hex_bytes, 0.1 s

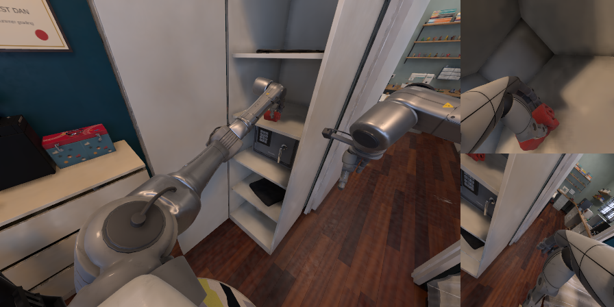R 369 332 380, 0 100 0, 71 0 70, 104, tips 9 -10 133, 25 112 135, 7 113 135, -11 113 131. L 259 288 856, 12 94 33, -72 31 -62, 32, tips 14 -22 135, 25 -70 135, 7 -71 135, -11 -68 133. Camera 1409, 0 54 84, 100 0 0

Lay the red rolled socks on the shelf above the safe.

8007FC7FD80080080000080080080080080080080080080080080080080480480B800800800D67803822807800800800800800800800800800
